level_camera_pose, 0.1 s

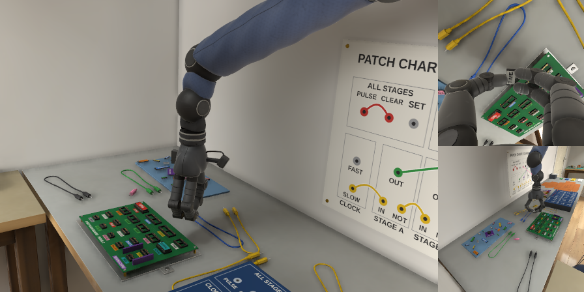R -48 451 900, 0 100 0, -30 0 -95, 10, tips 0 -18 159, 15 15 160, -15 15 160. Camera 507, 1 30 95, 100 -4 0
R488613475500600500470500405010t500500500i500500500m500500500

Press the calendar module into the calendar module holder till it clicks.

R485615463500600500435500424000t500510494i500492496m500491496
